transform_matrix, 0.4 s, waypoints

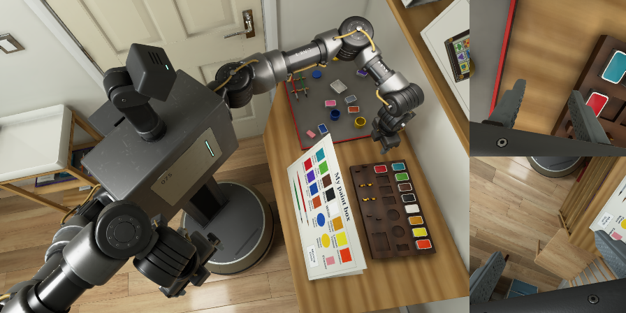R 353 -154 491, 0 0 -100, 0 100 0, 110. L 452 560 77, 3 4 -100, 82 -57 0, 53. Base. Camera 533 -78 1178, -39 21 -90, 73 67 -16
right matrix: -1.000 0.000 0.002 0.353 0.000 1.000 0.002 -0.154 -0.002 0.002 -1.000 0.491; gripper: 0.110
left matrix: 0.571 0.821 0.027 0.452 0.820 -0.571 0.044 0.560 0.052 -0.003 -0.999 0.077; gripper: 0.053
base: 0.000 0.000 0.000

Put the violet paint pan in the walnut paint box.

right matrix: -1.000 0.000 0.001 0.354 0.000 1.000 0.002 -0.154 -0.001 0.002 -1.000 0.490
left matrix: 0.322 0.945 0.048 0.355 0.934 -0.326 0.144 0.673 0.152 -0.002 -0.988 0.077
